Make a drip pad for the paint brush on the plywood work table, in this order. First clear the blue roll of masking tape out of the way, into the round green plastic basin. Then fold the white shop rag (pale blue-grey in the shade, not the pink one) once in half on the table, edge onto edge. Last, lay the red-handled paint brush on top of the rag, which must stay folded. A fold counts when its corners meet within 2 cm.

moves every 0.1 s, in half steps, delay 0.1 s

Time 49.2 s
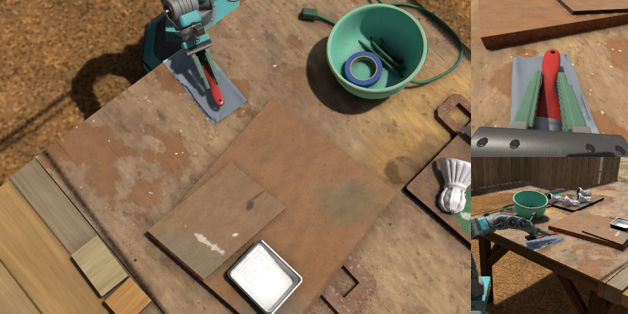C571 R501848423540546421410503456023e440814530

hold
R498500499
R498502499
hold
R500500500
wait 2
R498514495
R496528491
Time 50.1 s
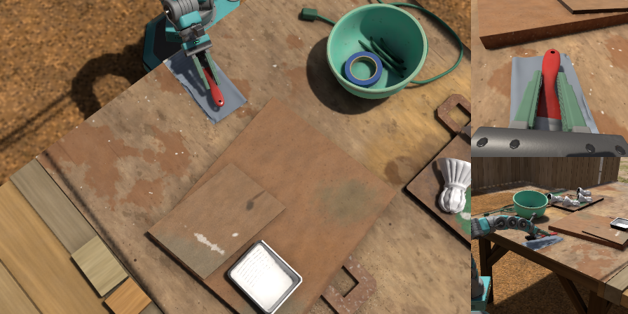C571 R501848423540546421410503456023e440814529

R497530492
R499524497501500498521
R498514499
hold
hold
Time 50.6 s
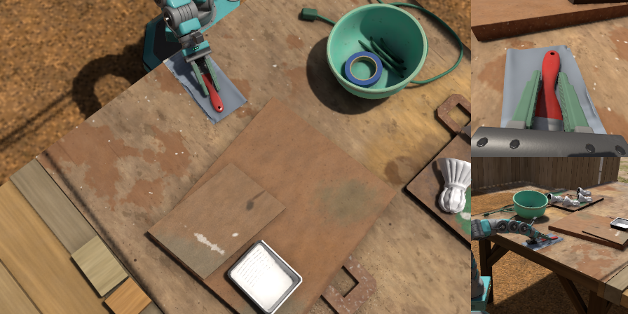C571 R501855421540546421410504456031e441815528

hold
hold
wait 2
R493478510504504502503
R487454521508508502509
R485432526512514504500e520446528
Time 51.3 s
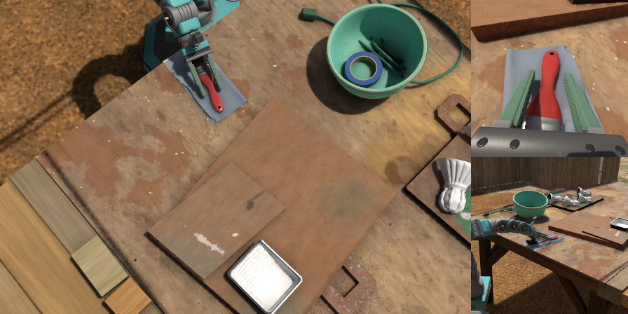C571 R501853422539547421410504457044e440814529

R487420530514518507515
R487412530516520508500e544422524
R488416528520522510500e552422513
R492422525519520512503e555430505
R496436521515516510500
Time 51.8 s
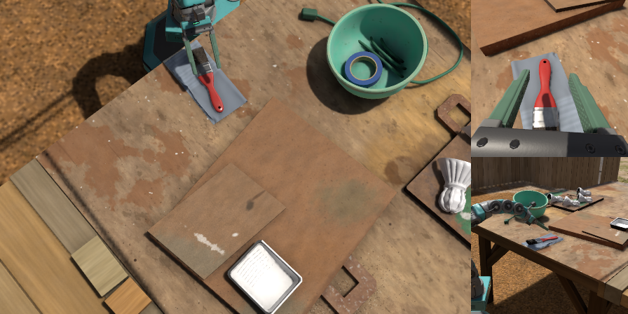C571 R496832429524560424404503472059e448797535

R498456513510512507500
R499480506
R499494502502502501500
hold
hold
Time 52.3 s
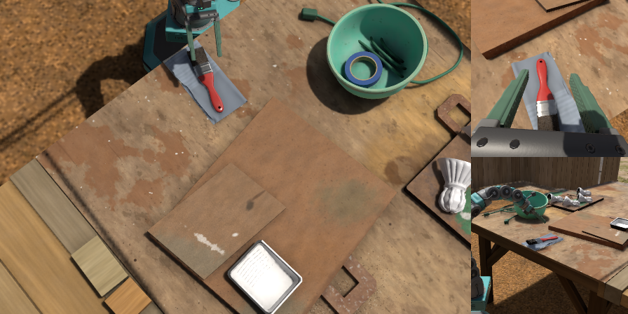C571 R496822432514567427402500481062e456789535

hold
hold
hold
hold
hold
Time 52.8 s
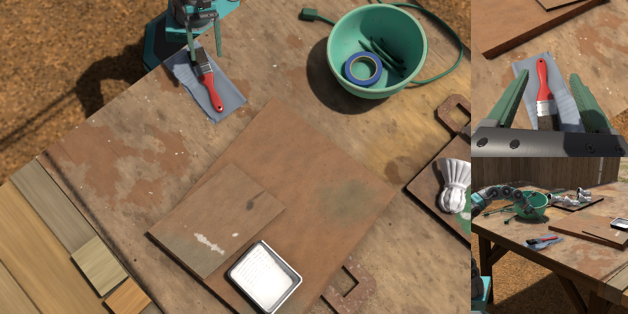C571 R496822432514567427402500481062e456789534

hold
hold
hold
hold
hold
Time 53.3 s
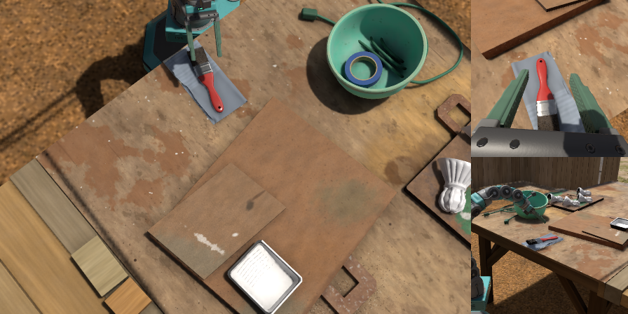C571 R496822432514567427402500481062e456789535

done
